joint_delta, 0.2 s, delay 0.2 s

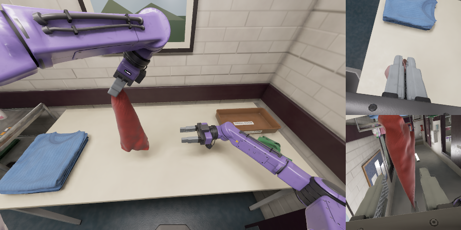R joints 48 49 120 96 -11 -63 -73, 494 -48 225, -7 100 -4, -100 -7 0, 50. L joints 153 6 42 78 7 -149 9, 477 189 476, -5 66 -75, 100 7 0, 6. Torso joints 749. Base. Head 0 43. Camera 133 0 691, 73 0 -68, 0 -100 0

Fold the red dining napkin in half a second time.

L500474478511495478510494 B500500500 E499500
